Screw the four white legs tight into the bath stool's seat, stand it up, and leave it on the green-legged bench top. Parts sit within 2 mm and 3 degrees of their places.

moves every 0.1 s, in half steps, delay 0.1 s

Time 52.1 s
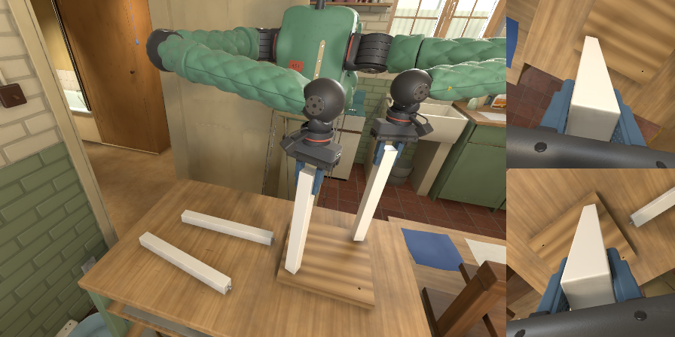C532 R536592372500600500430500571036e438525454 L598592405500600499401500513036e721518429

R498498502500580500500 L498498504500580500500
R498498502500544500500e515502490 L500498502500542502500
hold
L498498504
L496498504500500500500
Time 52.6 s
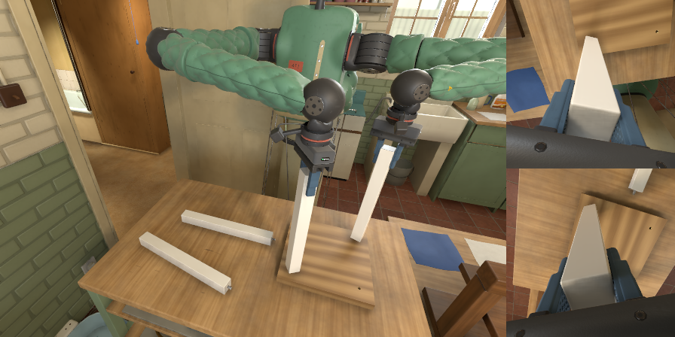C532 R536592372500600500479500598036e438524453 L598592405500600500423500563036e721518429

R498498504
hold
hold
R498498504500492500524 L500498504500492500524
R500498504500480500500 L500498504500480500500
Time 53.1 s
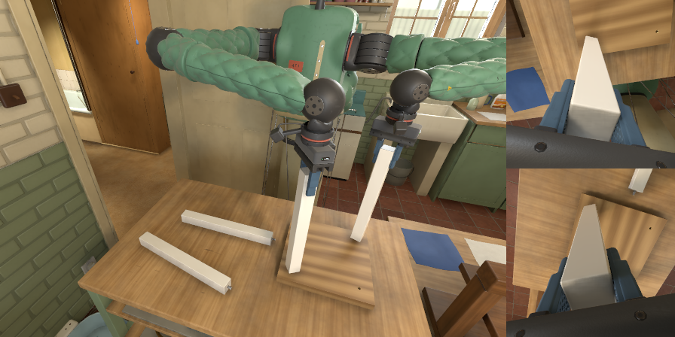C532 R536592372500600500479500598036e438524453 L598592405500600500423500563036e721518428

R500498504500454500500 L498498504500456502500e496496496
R498496502500428500500 L498496504500430502500
R498496504500408500500 L498494504500408500500
R498496504500394500500 L498496504500392500500e489500491
R498498504500390500500 L498498504500390500500
